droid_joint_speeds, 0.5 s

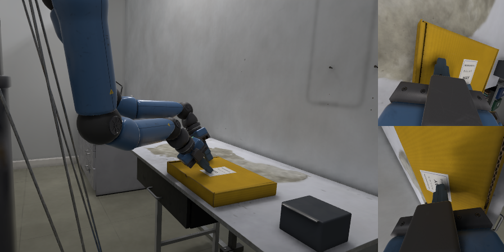R joints -35 3 84 -32 -52 138, 539 -5 778, 72 -1 -70, -70 1 -72, 0. L joints -1 19 69 26 -68 -1, 622 120 780, 35 -41 -84, -1 -90 43, 0. Torso joints 684. Base. Camera -4 -827 1087, 48 86 -15, 88 -48 4

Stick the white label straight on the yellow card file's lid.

[0.11, -0.11, 0.43, 0.22, -0.28, -0.33, 0.74, 0.00, -0.05, 0.23, -0.03, -0.16, 0.08, 1.00, 0.000, 0.000, 0.000, 0.000]
